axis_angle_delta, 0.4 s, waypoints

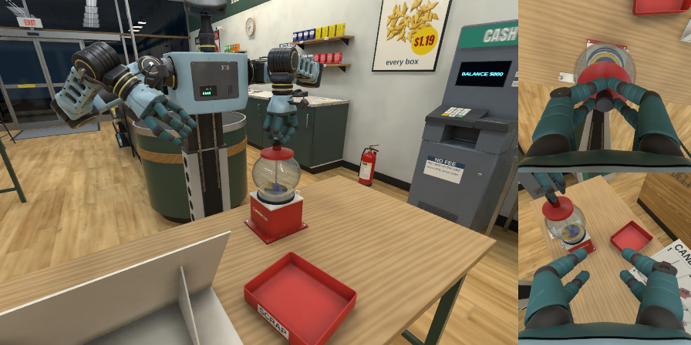R 514 -260 386, 36 64 -68, 87 -49 0, 46, tips 19 -31 131, 19 31 131, -19 31 131, -19 -31 131. L 509 31 320, 0 0 -100, 15 -99 0, 0, tips 19 9 127, 19 -3 124, -19 -20 131, -19 20 131. Base. Camera 1100 -418 519, -78 49 -38, 53 85 -1

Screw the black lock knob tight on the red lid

right position: 0.0 0.0 0.0; rotation: -0.96 0.13 -0.23 0.7; gripper: 4.5; thumb: 0.0 0.0 0.0; index: 0.0 0.0 0.0; middle: 0.0 0.0 0.0; ring: 0.0 0.0 0.0
left position: -0.6 -1.7 0.0; rotation: 0.00 0.00 -1.00 56.3; thumb: 0.0 -0.5 -0.2; index: 0.0 0.8 -0.4; middle: 0.0 2.7 -1.3; ring: 0.0 -2.8 -1.3
base: 0.0 0.0 0.0
